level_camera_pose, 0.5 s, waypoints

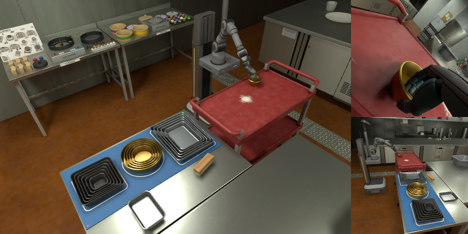R 553 1098 1683, 3 100 -4, 58 -5 -81, 24, tips 13 21 104, 17 57 105, 3 58 105. Base. Camera 1990, -3 66 75, 100 5 0
R638775671503600496558495419024t500500500i500500500m500500500 B500500500

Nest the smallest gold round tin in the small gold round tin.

R638775671503600496558495419000t501515499i499473488m501474485
